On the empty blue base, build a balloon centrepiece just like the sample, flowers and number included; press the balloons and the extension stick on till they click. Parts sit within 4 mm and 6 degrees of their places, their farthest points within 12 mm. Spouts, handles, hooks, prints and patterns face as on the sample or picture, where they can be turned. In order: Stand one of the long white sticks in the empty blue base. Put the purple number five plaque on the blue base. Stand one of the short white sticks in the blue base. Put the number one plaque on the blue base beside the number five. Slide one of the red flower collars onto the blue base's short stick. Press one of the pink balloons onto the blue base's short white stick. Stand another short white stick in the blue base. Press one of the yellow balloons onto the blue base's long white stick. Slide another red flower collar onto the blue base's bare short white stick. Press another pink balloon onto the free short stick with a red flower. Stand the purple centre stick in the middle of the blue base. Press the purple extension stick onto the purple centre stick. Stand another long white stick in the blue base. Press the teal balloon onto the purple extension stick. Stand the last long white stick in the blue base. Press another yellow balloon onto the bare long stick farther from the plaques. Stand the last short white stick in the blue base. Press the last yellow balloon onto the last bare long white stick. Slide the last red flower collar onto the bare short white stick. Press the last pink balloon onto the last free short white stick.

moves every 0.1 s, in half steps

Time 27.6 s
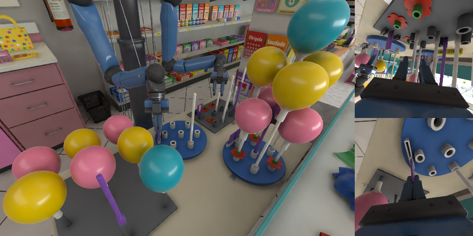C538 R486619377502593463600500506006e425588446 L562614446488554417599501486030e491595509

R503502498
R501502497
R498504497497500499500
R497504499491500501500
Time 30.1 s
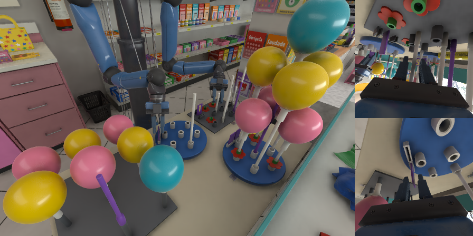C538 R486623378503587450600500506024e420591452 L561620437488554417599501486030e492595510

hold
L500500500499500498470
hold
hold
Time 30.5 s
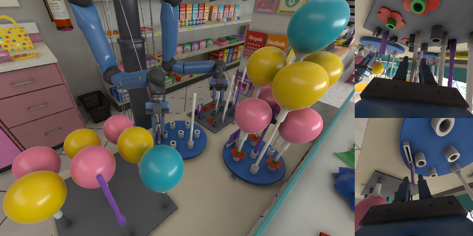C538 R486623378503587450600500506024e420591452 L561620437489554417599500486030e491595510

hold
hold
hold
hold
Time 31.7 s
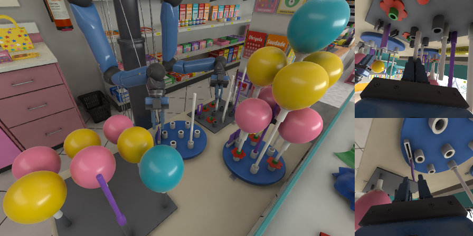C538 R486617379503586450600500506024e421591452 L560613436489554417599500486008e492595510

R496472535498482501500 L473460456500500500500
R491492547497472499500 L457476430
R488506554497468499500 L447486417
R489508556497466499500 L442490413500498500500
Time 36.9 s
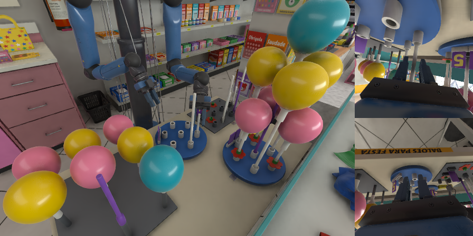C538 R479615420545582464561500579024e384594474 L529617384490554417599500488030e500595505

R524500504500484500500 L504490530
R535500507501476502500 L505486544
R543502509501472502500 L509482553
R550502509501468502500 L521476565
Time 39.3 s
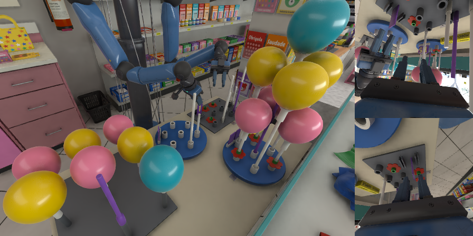C538 R534618432539587531438500579024e440582447 L558596438489557419599500486034e495595509

R509518506
R517538513
R518540515
R514532512
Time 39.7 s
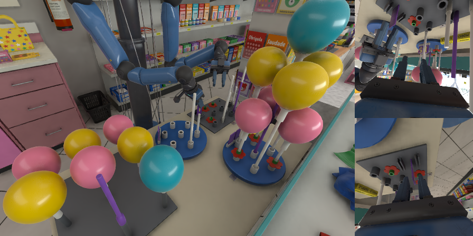C538 R536623434539586531438500579024e441582448 L558596438489557419599499486034e495595509

R509518506
hold
hold
hold
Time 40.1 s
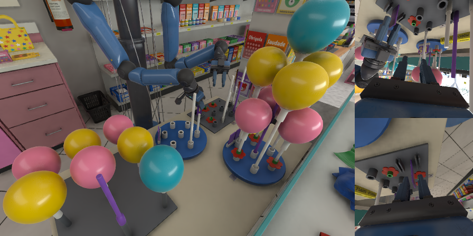C538 R538626435539586531438500579024e441582448 L558596438489557419599499486034e495595509

hold
R498500501500500500476
hold
hold
hold
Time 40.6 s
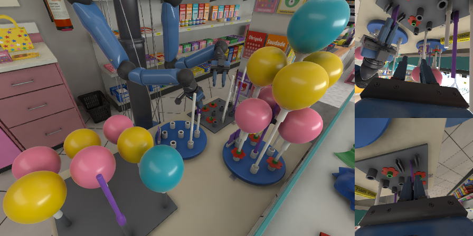C538 R537626435539586531438500579007e441582449 L558596438489557419599499486034e495595509

hold
hold
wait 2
R500482500 L502498496503494501500
R499464498500502500500 L506496491503484501500
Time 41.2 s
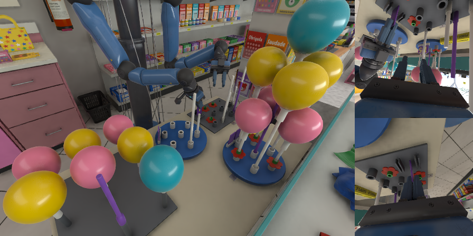C538 R537625435540586531438500579006e441582448 L559596438491558419599500488034e495595509

R493460493500510500500 L509494488504476500500
R483466484502522499500 L511494487506472499500
R478476479501530497500 L511492487507468500500
R477484477501534497500 L511492487505464501500
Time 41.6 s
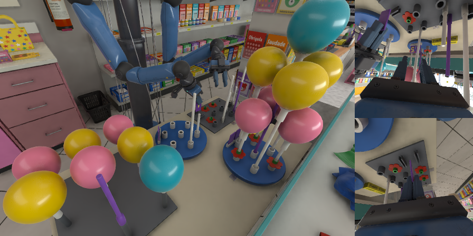C538 R534618432545586525451500587006e437584449 L561595435507562422600500510034e492595511

R474492476501534497500 L512492486505464501500
R474494476501534497500 L512492486507464500500
R475496475502536499500 L509494488505464501500
R474496473502536499500 L506498491504464502500
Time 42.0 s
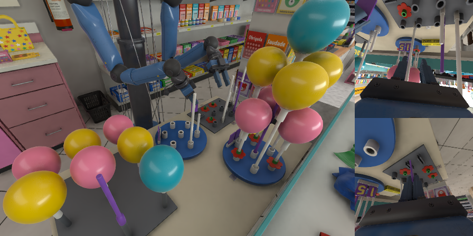C538 R529616426551585513476500597006e429588452 L563593431528565430593500537034e491595513

R473494474499534498500 L503500493504464502500
R473494474499534498500 L498502497503464501500
R473494474501536497500 L494506501500464500500
R473494474501536497500 L493510507500464500500
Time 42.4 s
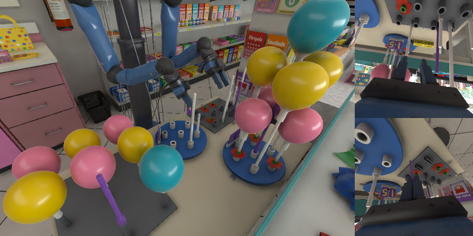C538 R523615420554584498504500600006e423591455 L563594431546567441579500561034e490594517

R473492474499534498500 L493512516499464498500
R473490474499534498500 L493516527499464498500
R471490476499536498500 L492522545499464498500
R471490476499536498500 L494528562498464497500
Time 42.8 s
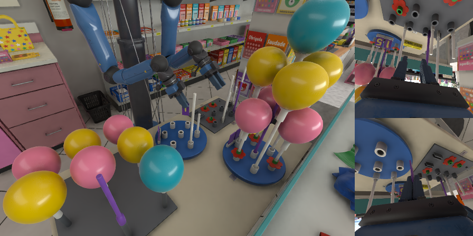C538 R516613414553583483531500595006e418592457 L561598437561566456559500581034e488593525

R471490476499534498500 L493538577498468497500
R471490476499534498500 L490550583498470497500
R470492474497536499500 L486566574499476498500
R470494474497536499500 L482580558500484500500
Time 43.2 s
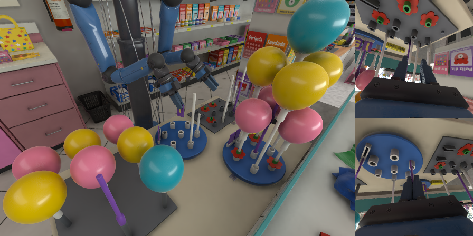C538 R510611408547582468555500583006e415593459 L559609454571564470540500592034e481587541

R470496474499536498500 L478584541500488500500
R468496475499536498500 L477576528500492500500
R468496475497534499500 L482560516
R468498475497534499500 L487544510501498502500
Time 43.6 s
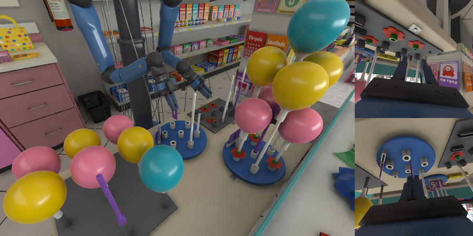C538 R503610403538581456576500565006e414593460 L554625461573564474534500594034e480583549

R467500476497536499500 L493522504
R467504476497536499500 L497506502
R468508475497534499500
R467508476497534499500
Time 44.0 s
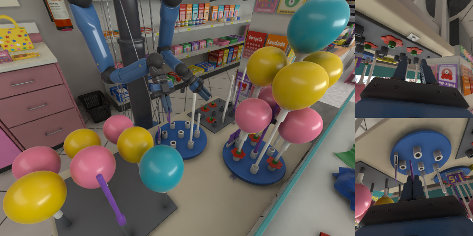C538 R495611397525580445591500542006e413593460 L554628461572564475533500594034e481583550

R468512478497536499500
R468516478497536499500
R470516478497532499500
R473516483500526500500
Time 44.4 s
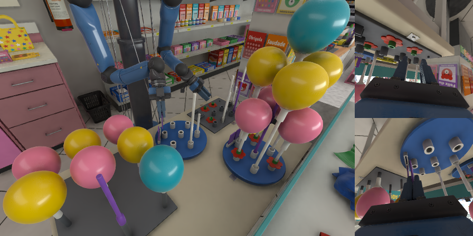C538 R488614392510579439599500516006e414593460 L554628461572564475533500594034e481583550

R478514487500520500500
R485510490498514501500
hold
R500502500500502500500
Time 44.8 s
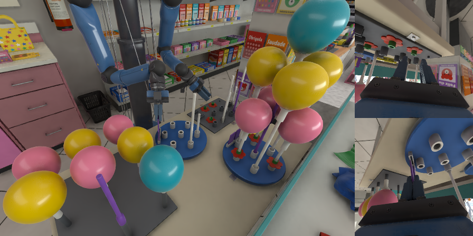C538 R485616390503578438600501506006e414593459 L554628461572564475533500594034e481583550

R500500500
hold
R500500500
R500504500499500498500
R500508500501500497500
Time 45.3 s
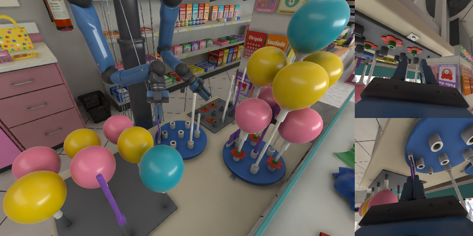C538 R485617390503578438600500505006e414593460 L554628461572564475533500594034e481583550

R501508502
R501506502
R501504502
R504502502
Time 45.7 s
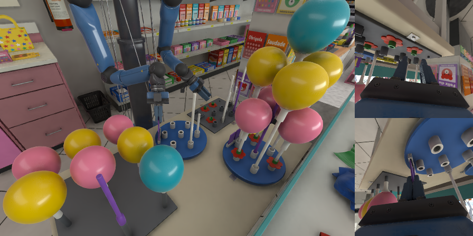C538 R485618390504579438600499505006e414593460 L554628461572564475533500594034e481583550

R502502503
R499504505
R498502501506498499500
R500502496513500499500
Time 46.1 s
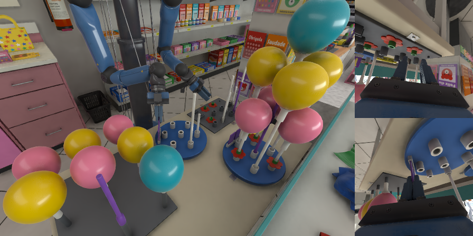C538 R485619391504580440600499506006e413593460 L554628461572564475533500594034e481583550

R499504491514500501500
R500506493513500502500
R500506496510500501500
R501508497507500500500
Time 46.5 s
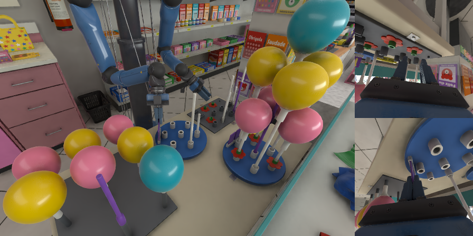C538 R485620389504585448600499505006e416593457 L554628461572564475533500594034e481583550

R499510498
R499512498
R500510500
hold
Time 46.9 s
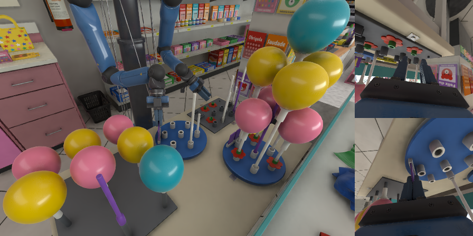C538 R485623389504586449600499505006e416593457 L554628461572564475533500594034e481583550

hold
hold
R500500500500500500518 L511510495
L521518492
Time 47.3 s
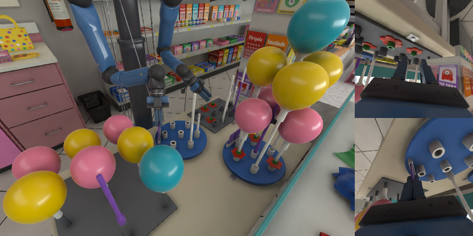C538 R485623389504586449600499505006e416593457 L555630461572564475533500594034e480583549

L526522489
L528526488
L524522490
L517514494
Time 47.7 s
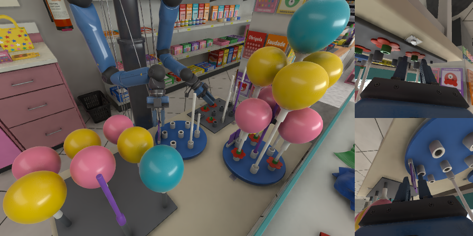C538 R485623389504586449600499505024e416593457 L561635458572564475533500594034e478586542

R498498501 L510508497
hold
hold
hold
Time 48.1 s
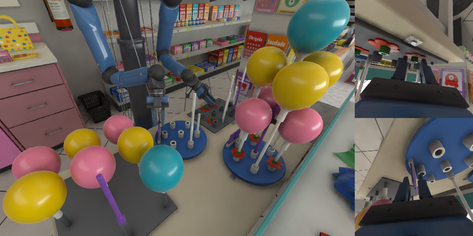C538 R485623389504586449600499505024e416593457 L562636458572564475533500594034e478587541

hold
hold
hold
hold
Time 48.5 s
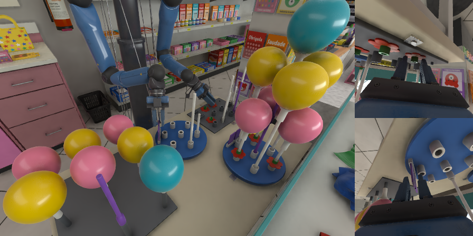C538 R485623389504586449600499505024e416593457 L562636458572564475533500594034e478587541

L500498500500500500466
hold
hold
hold
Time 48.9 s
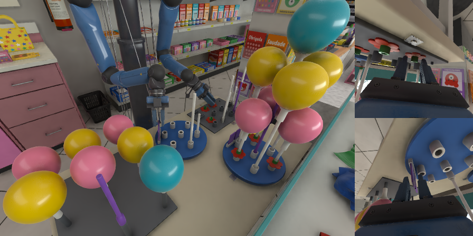C538 R485623389504586449600499505024e416593457 L562635458572564475533500594030e478587541

hold
hold
hold
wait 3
R499484503500500500514 L499484498
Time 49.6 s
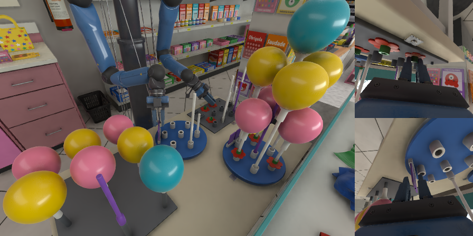C538 R485623389504586449600499505024e416593457 L562635458572564475533500594016e478587541

R499468505 L497466495
R498454508 L488456477500502500500
R491448512496500500500 L479452454
R471464518484496500500 L470452436500504500500
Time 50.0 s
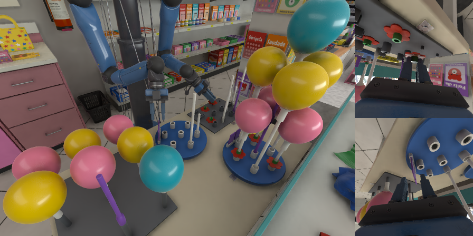C538 R484613391504585448600499506038e417592457 L559627453572564474534500594016e483588540

R451488520474494499500 L465454423
R441506515468494498500 L463454420500504500500
R440518501466494497500 L463456420500504500500
R445528482466494497500 L464456419498504501500
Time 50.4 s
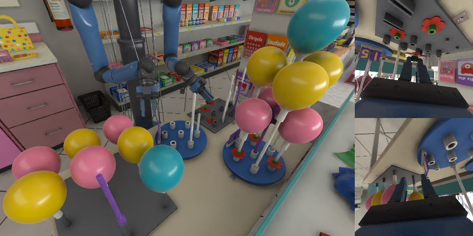C538 R472614393508571430599499511038e399595467 L551616435572564472537500593016e494592529

R450532467467494496500 L464454419498506501500
R452530459466494495500 L466454418500506500500
R452528456465494496500 L467452419
R451524455465494496500 L466450420500504500500
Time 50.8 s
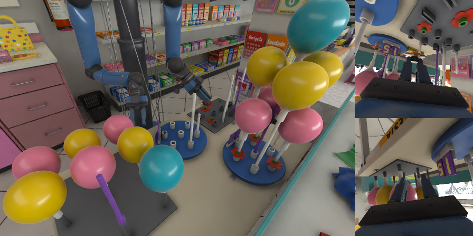C538 R461620385513551415599499515038e385594475 L544606417570564469540500592016e498595510

R452520456466494495500 L464452421500506500500
R454518460469496495500 L464458421
R462514465474496495500 L466466420500504500500
R472512473479496496500 L468482424498506501500
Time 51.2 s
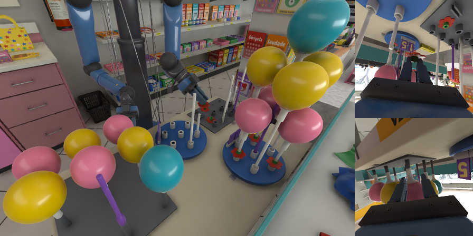C538 R453624377518531407598500519038e381592482 L536597401570564467543500591016e497593490

R479508480486498499500 L472498431
R489502490493500500500 L479508450501504502500
R498500497 L485510467
L492506484
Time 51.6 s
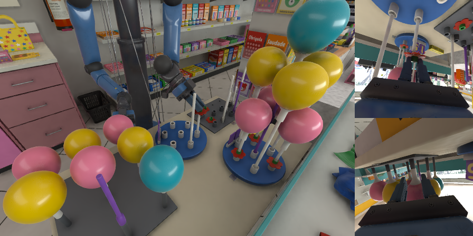C538 R449626373520523405598500521038e382592483 L531597388568565466545500589016e496591481

R500500500500500500500
hold
hold
L500504500
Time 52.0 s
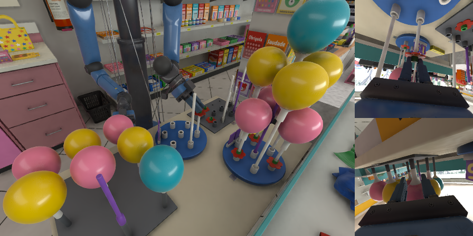C538 R449626373520522405598500521038e382592483 L530598386568565465546500589016e496591480

L500510500
L500512500
L500510500
L500512500500502500500
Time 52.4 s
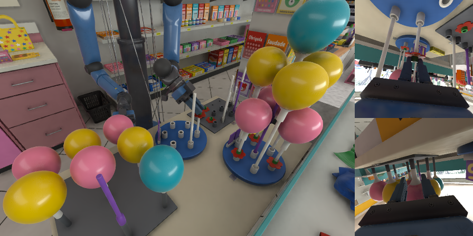C538 R449626373520523405598500521038e382592483 L530600386568565465545500589016e496591481

L500512500
L501508502
hold
L500500500
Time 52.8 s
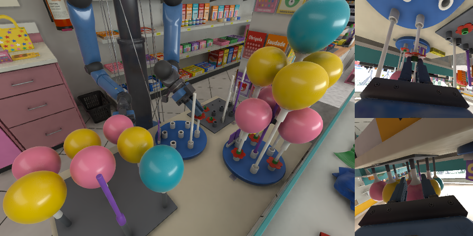C538 R449626373520523405598500521038e382592483 L531602386568565465546500589016e496591482

hold
R499500498 L500502500
R502502485 L500520500
R507506470 L500540500
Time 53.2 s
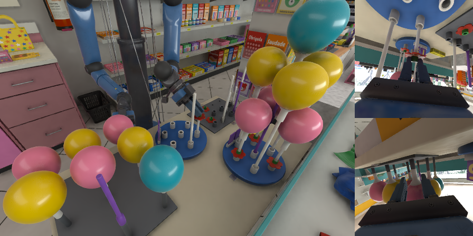C538 R449626371520522405598500520038e383592482 L531604386568565465546500589016e496591482

R510508459 L500554500
R510510454 L500560500
R508508463 L500560500501500502500
R505506474 L498556501
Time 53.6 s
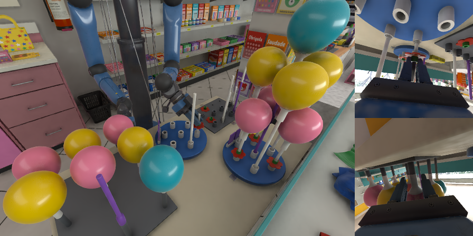C538 R451628362520522405598500521038e390594477 L531617386568565465546500589016e496592485

R502502487 L498544501
L498528501
L501514502
R500500500
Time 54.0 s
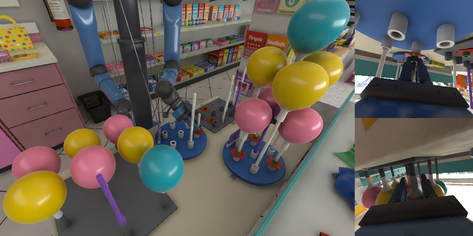C538 R452628361520522405598500520038e391594476 L530623386568565465546500589016e496592486

hold
hold
L500500500500500500500
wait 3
R500500500500500500462 L502500499500500500518
hold
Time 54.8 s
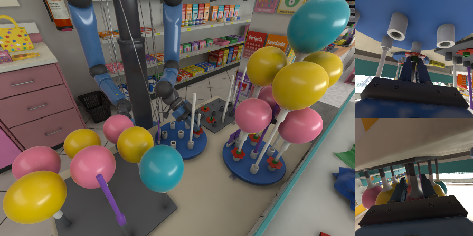C538 R452628361520522405598500520038e391594476 L531623386568565465546500589016e496592486

L500500500
hold
L500500500
hold
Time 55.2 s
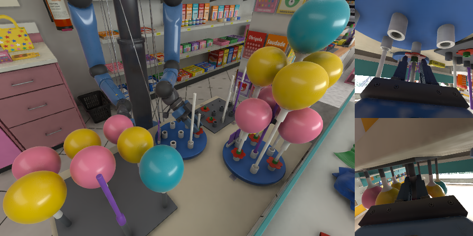C538 R452628361520523405598500521016e391594476 L531624386568565465546500589034e496592486

hold
hold
L486492508500500500496
R500496500 L473484517
R498482501 L467478527501500502500
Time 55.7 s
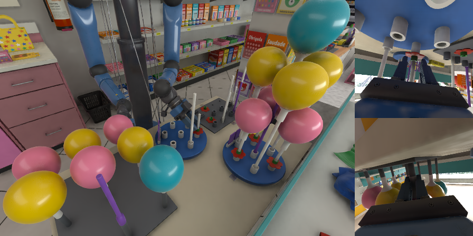C538 R452628360520523405598500521016e391594476 L527622388567565465546500589034e496593488

R502466503500498500500 L470476539502498503500
R519456507 L497480560503492505500
R540452516500496500500 L529488583504488507500
R565454526499490498500 L548494590503486510500
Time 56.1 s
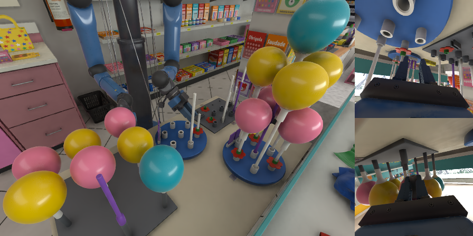C538 R456619362522523405597500522016e390594476 L527618401566568469542500591030e497594497

R583460536497486499500 L555496591503484510500
R591466538497486499500 L557496589505486509500
R591470538500486500500 L556496588505486509500
R591470538500486500500 L553496587503486510500
